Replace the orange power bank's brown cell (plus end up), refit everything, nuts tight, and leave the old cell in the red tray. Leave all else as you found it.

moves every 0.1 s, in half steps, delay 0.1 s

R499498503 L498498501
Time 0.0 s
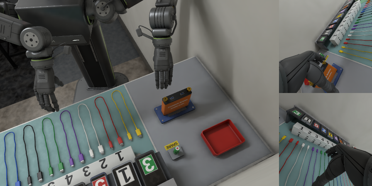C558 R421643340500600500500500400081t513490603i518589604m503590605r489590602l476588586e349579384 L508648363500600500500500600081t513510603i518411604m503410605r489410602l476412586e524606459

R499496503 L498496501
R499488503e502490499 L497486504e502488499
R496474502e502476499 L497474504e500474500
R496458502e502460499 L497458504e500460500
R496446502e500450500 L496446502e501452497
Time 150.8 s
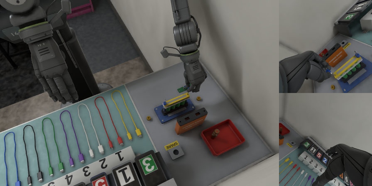C558 R450597323500600500539500408081t513490603i518589604m503590605r489590602l476588586e367532336 L537658353500600500460500592003t512470604i520455606m505454605r491465547l482465543e516593446

hold
hold
hold
L496510502
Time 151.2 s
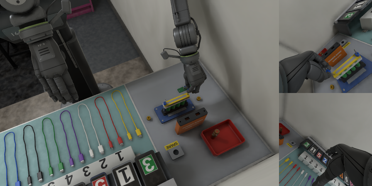C558 R450597323500600500539500408081t513490603i518589604m503590605r489590602l476588586e367532336 L537659353500600500460500592003t512470604i520455606m505454605r491465547l482465543e516594446

L496522502
L496532502
L498534501
L498530501
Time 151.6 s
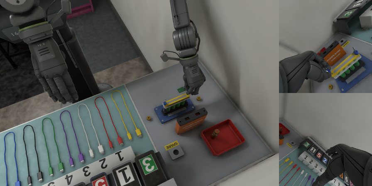C558 R450597323500600500539500408081t513490603i518589604m503590605r489590602l476588586e367532336 L537663354500600500460500592003t512470605i520455606m505454605r491465547l482465543e516594445

L498524501t501492497i499504498m500504498r500499500
Lt500497499i500501499m500501499
Lt500501500i500499500m500499500r500501500
Lt500501500i500499500m500498500r500501500
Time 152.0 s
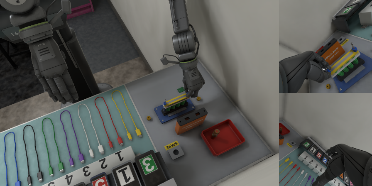C558 R450597323500600500539500408081t513490603i518589604m503590605r489590602l476588586e367532336 L537667353500600500460500592004t512471604i521454605m505454605r491464547l482465543e517596444

L496498502t500502500i500498500m500498500
Lt500502500i500497500m500497500
Lt500505500i500492500m500494500r500500501l500501501
Lt500508500i500486500m500491500
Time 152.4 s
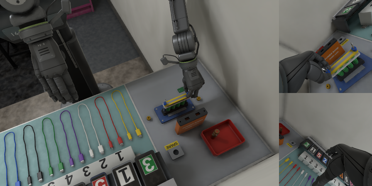C558 R450597323500600500539500408081t513490603i518589604m503590605r489590602l476588586e367532336 L537667354500600500460500592009t512473605i521453605m505451605r491465547l482465543e516596444

Lt500505500i500486500r500501505l500501502
Li499494500r500501504l501502505
L498496501i499500500
L498484501r500500502l500500503
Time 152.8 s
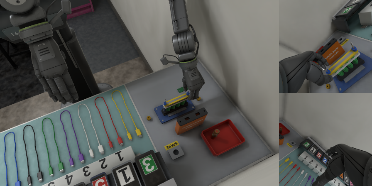C558 R450597323500600500539500408081t513490603i518589604m503590605r489590602l476588586e367532336 L537667354500600500460500592025t512479605i520440605m505443605r491466552l482467547e517596444

L498470501i500502500r500500502l500500501
L496454500l500500502
L496444500r500500502l500500501
L496444500
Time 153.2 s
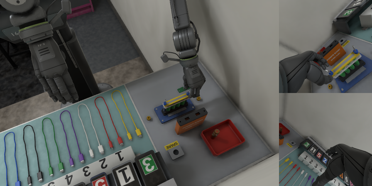C558 R450597323500600500539500408081t513490603i518589604m503590605r489590602l476588586e367532336 L537662353500600500460500592024t512479605i520442605m505442605r492467554l482467549e516595445

L496454502l501500501
L496470502r500500501
hold
hold
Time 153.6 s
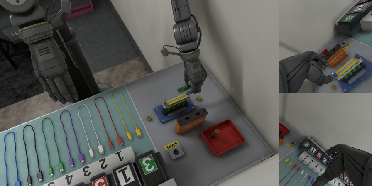C558 R450597323500600500539500408081t513490603i518589604m503590605r489590602l476588586e367532336 L537655354500600500460500592024t512479605i520442605m505442605r492467555l482467550e516593447

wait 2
Lt500501500i500499501
Lt500507501i499491502m499506497
Lt500518501i496480501m499518481
Lt500527500i496473499m499520467
Lt501525498i495477497m501513466
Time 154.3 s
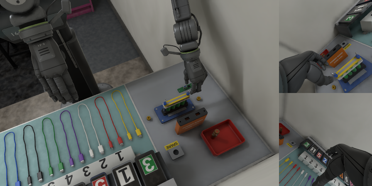C558 R450597323500600500539500408081t513490603i518589604m503590605r489590602l476588586e367532336 L537655354500600500460500592031t512485606i519433607m504450600r492466555l482467550e516592447

Li496487497m501503478
Lm501501491
Lm500501495
Lm500501496
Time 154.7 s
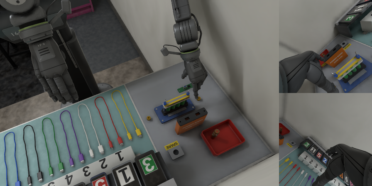C558 R450597323500600500539500408081t513490603i518589604m503590605r489590602l476588586e367532336 L537655354500600500460500592060t513509604i514411604m505463566r492466555l482467550e516592447

L502504508t500491501i500505501
L508514521t500485501i500511501
L515530539t500486501i500511501
L525548559t499489500i499512500
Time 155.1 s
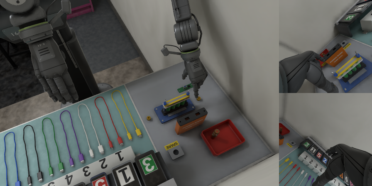C558 R450597323500600500539500408081t513490603i518589604m503590605r489590602l476588586e367532336 L537656355500600500460500592050t513503605i513417605m505464562r492466555l482467550e516592448

L530564572t499489500i499513500
L534576579t500487500i500513500
L534582579t500488500i500512500
L535584577t500491500i500512500
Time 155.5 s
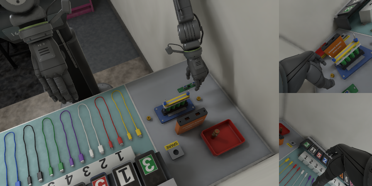C558 R450597323500600500539500408081t513490603i518589604m503590605r489590602l476588586e367532336 L542666365500600500460500592028t512488605i512432605m505464562r492466555l482467550e515590452

L529574566t500493500i500505500
L523560554t500497500i500505500
L514538536
L506520520t501495499i501508499m500500499r500500499l500500499
